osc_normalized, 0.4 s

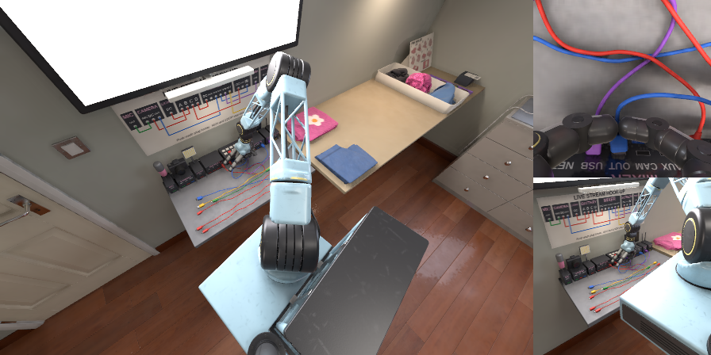R 682 -354 31, 13 7 -99, 10 99 8, 0, tips 0 -16 157, 30 126 155, 0 6 160, -30 126 156. Base. Camera -10 150 994, 41 -42 -81, -72 -69 0

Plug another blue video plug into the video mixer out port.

[0.028, 0.006, -0.004, 0.001, 0.002, -0.015, 1.00, 0.000, 0.000, 0.000, 0.000, 0.000, 0.000, 0.000, 0.000, 0.000, 0.000, 0.000, 0.000, 0.000, 0.000, 0.000]
